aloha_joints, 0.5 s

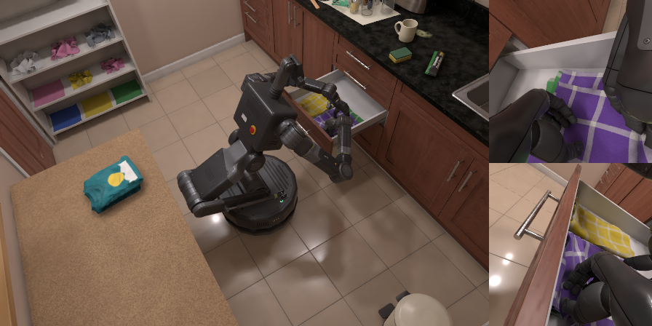R joints 65 35 -51 110 71 -72 -25, 490 -55 500, -8 3 -100, 16 99 1, 11, tips 15 35 124, 21 61 125, 4 60 125, -12 56 122, -27 58 109. L joints 87 23 -72 92 51 -66 22, 615 10 499, -9 8 -99, -73 67 12, 26, tips 15 -25 125, 21 -66 126, 4 -68 125, -13 -69 122, -28 -71 109. Torso joints 20. Base. Camera -450 -1237 2229, 19 58 -80, 89 -44 -11
[1.520, 0.408, -1.258, 1.601, 0.885, -1.159, 0.389, 0.28, 0.015, -0.025, 0.125, 0.021, -0.066, 0.126, 0.004, -0.068, 0.125, -0.013, -0.069, 0.122, -0.028, -0.071, 0.109, 1.135, 0.613, -0.891, 1.923, 1.238, -1.249, -0.433, 0.11, 0.015, 0.035, 0.124, 0.021, 0.061, 0.125, 0.004, 0.060, 0.125, -0.012, 0.056, 0.122, -0.027, 0.058, 0.109, 0.020, 0.000, 0.000, 0.000]

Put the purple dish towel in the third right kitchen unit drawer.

[1.529, 0.396, -1.254, 1.564, 0.896, -1.154, 0.366, 0.32, 0.015, -0.026, 0.125, 0.021, -0.072, 0.126, 0.003, -0.070, 0.125, -0.013, -0.068, 0.122, -0.028, -0.070, 0.109, 1.140, 0.631, -0.911, 1.955, 1.238, -1.242, -0.404, 0.13, 0.015, 0.033, 0.124, 0.021, 0.061, 0.125, 0.004, 0.061, 0.126, -0.012, 0.056, 0.122, -0.027, 0.057, 0.109, 0.020, 0.000, 0.000, 0.000]
